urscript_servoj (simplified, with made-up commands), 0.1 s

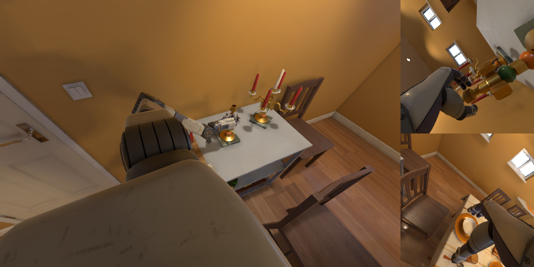R joints 56 79 -29 116 -104 87 -148, 488 -390 1321, 0 0 -100, 100 0 0, 96, tips 15 -12 123, 21 106 124, 4 106 125, -13 107 122, -28 104 102. L joints -6 67 -36 83 -86 -42 71, 512 582 999, 68 73 -7, -73 69 0, 44, tips 15 -17 125, 24 -77 125, 6 -77 125, -10 -41 65, -22 -40 58. Torso joints 893. Base. Head 66 50. Camera 81 71 1600, 26 59 -77, 92 -40 0
right: servoj([0.9829, 1.3720, -0.5072, 2.0332, -1.8114, 1.5102, -2.5898])
right: rq_move(0)
right: set_thumb([0.015, -0.012, 0.123])
right: set_index([0.021, 0.106, 0.124])
right: set_middle([0.004, 0.106, 0.125])
right: set_ring([-0.013, 0.107, 0.122])
right: set_little([-0.028, 0.104, 0.102])
left: servoj([-0.1029, 1.1669, -0.6353, 1.4524, -1.4974, -0.7369, 1.2388])
left: rq_move(137)
left: set_thumb([0.015, -0.017, 0.125])
left: set_index([0.024, -0.077, 0.125])
left: set_middle([0.006, -0.077, 0.125])
left: set_ring([-0.010, -0.041, 0.065])
left: set_little([-0.022, -0.040, 0.058])
set_torso([0.893])
set_base([0.000, 0.000, 0.0000])
set_head([1.1586, 0.8725])

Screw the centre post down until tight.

right: servoj([0.9814, 1.3746, -0.5066, 2.0334, -1.8098, 1.5082, -2.5905])
left: servoj([-0.1693, 1.1901, -0.6236, 1.5385, -1.4419, -0.7916, 1.1716])
left: rq_move(136)
left: set_index([0.023, -0.077, 0.126])
left: set_middle([0.006, -0.077, 0.126])
left: set_ring([-0.010, -0.040, 0.066])
left: set_little([-0.021, -0.040, 0.058])
set_base([0.000, 0.000, 0.0002])
set_head([1.1575, 0.8723])
